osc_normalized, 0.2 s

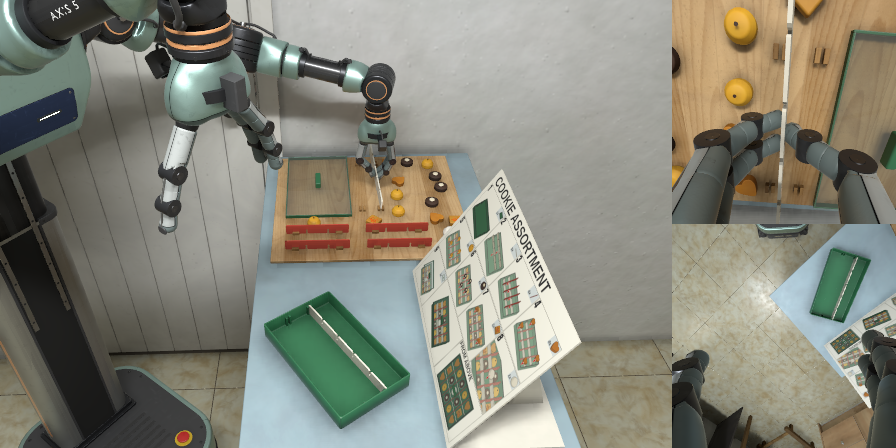R 622 -10 1379, 0 0 -100, 0 100 0, 126, tips 0 -75 146, 12 74 147, -12 74 147. L 382 680 927, 0 1 -100, -76 -65 -1, 0, tips 0 7 145, 12 -7 146, -12 -7 146. Base. Camera 1031 -353 1741, -47 62 -63, 80 60 0

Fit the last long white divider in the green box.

[0.000, 0.000, 0.000, 0.000, 0.000, 0.000, -1.00, 0.000, 0.000, 0.000, 0.000, 0.000, 0.000, 0.000, 0.000, 0.000, 0.111, -0.260, 0.018, -0.004, -0.003, 0.068, 1.00, 0.000, 0.000, 0.000, 0.000, 0.000, 0.000, 0.000, 0.000, 0.000, 0.000, 0.000, 0.000]
